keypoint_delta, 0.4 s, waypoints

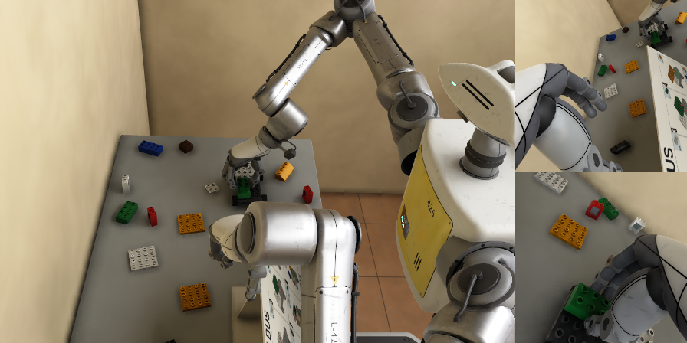R 17 1018 1099, 0 100 -1, -100 0 -9, 25, tips 15 28 134, 26 70 135, 7 70 135, -11 47 60. L 13 706 558, 0 100 0, 48 0 -88, 67, tips 12 -9 134, 25 -92 136, 7 -92 135, -11 -43 71. Base. Camera 1076, 4 66 75, 100 -6 0

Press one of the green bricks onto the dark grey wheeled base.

R500504499486499499515499501t501535487i497481493m499483493r500500500 L500500500497500504502500496t500500500i500500500m500500500r500500500 B500500500
